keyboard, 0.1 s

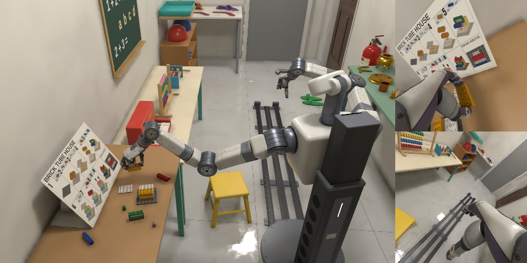R 477 841 1644, 0 100 0, -18 0 98, 96, tips 15 -12 123, 21 106 124, 4 106 125, -13 107 122, -28 104 102. L -331 982 1169, 0 100 0, 97 0 24, 58, tips 15 -11 124, 24 -83 125, 7 -83 125, -10 -42 56, -22 -42 51. Base. Camera 1076, -1 56 83, 100 2 0

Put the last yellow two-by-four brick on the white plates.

L> x15 B -25 8 0.0
